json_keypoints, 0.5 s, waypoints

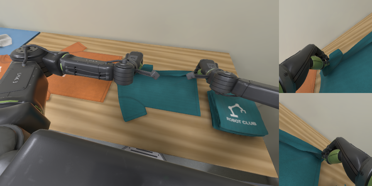R 561 -187 60, 40 1 -92, 91 4 40, 0, tips 14 39 124, 21 50 126, 2 49 125, -12 46 122, -27 49 110. L 501 113 93, 42 1 -91, -91 -3 -42, 0, tips 16 -41 125, 21 -55 127, 4 -50 125, -12 -47 122, -27 -49 110. Base. Head 13 57. Camera 91 16 492, 53 13 -84, 23 -97 0
{"right": {"points": [513.0, -188.9, 169.3, 552.2, -187.9, 55.5, 570.5, -187.0, 63.6], "thumb": [14.2, 39.0, 124.5], "index": [21.1, 50.4, 125.7], "middle": [1.9, 48.5, 124.9], "ring": [-12.5, 46.4, 122.0], "little": [-27.1, 48.9, 109.6]}, "left": {"points": [450.1, 112.2, 201.5, 491.5, 112.7, 88.4, 509.6, 113.4, 96.8], "thumb": [15.8, -41.1, 125.2], "index": [21.2, -55.1, 126.8], "middle": [4.3, -50.5, 125.3], "ring": [-12.5, -47.2, 122.0], "little": [-27.1, -49.2, 109.5]}, "base": [0.0, 0.0, 0.000], "head": [0.231, 0.990]}

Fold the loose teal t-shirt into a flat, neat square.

{"right": {"points": [513.4, -189.1, 169.5, 552.6, -188.1, 55.7, 570.9, -187.2, 63.7], "thumb": [19.7, 75.1, 105.4], "index": [18.8, 28.4, 114.7], "middle": [4.6, 38.9, 119.3], "little": [-27.0, 48.9, 109.6]}, "left": {"points": [447.3, 112.3, 198.5, 488.9, 112.9, 85.5, 507.0, 113.5, 93.9], "thumb": [19.6, -78.6, 104.6], "index": [19.2, -30.8, 115.7], "middle": [4.9, -40.3, 119.8], "little": [-27.0, -49.2, 109.5]}}
